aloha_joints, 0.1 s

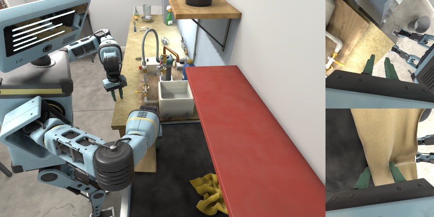R joints 127 59 -123 121 -88 72 -11, 392 -289 15, -1 0 -100, -94 34 1, 53. L joints 114 19 -89 120 98 -89 17, 327 25 100, -1 -1 -100, -99 -12 1, 28. Torso joints 482. Base. Camera 223 -810 746, 30 68 -67, 91 -41 0
[1.983, 0.338, -1.558, 2.086, 1.716, -1.549, 0.302, 0.26, 2.209, 1.031, -2.142, 2.120, -1.535, 1.261, -0.195, 0.48, 0.482, 0.000, 0.000, 0.000]

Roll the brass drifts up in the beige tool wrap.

[1.982, 0.338, -1.558, 2.085, 1.716, -1.549, 0.301, 0.26, 2.209, 1.031, -2.142, 2.121, -1.537, 1.260, -0.194, 0.48, 0.482, 0.000, 0.000, 0.000]
